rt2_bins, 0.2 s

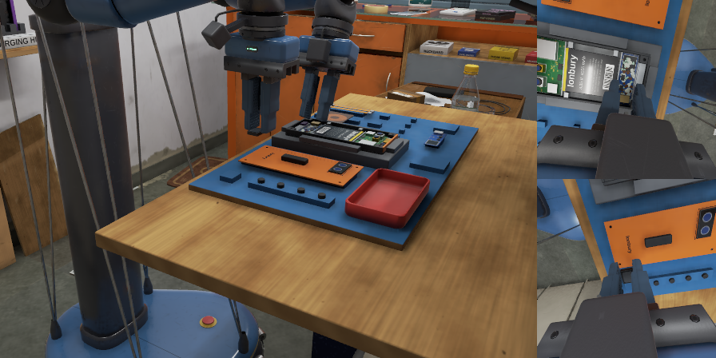R 409 -133 77, -1 0 -100, 100 0 -1, 17. L 425 19 57, 0 -37 -93, -100 0 0, 20. Base. Camera 771 -738 296, -45 79 -40, 86 50 2

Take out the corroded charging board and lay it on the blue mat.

0 128 128 128 128 128 128 225 128 128 124 128 128 128 199 128 128 128
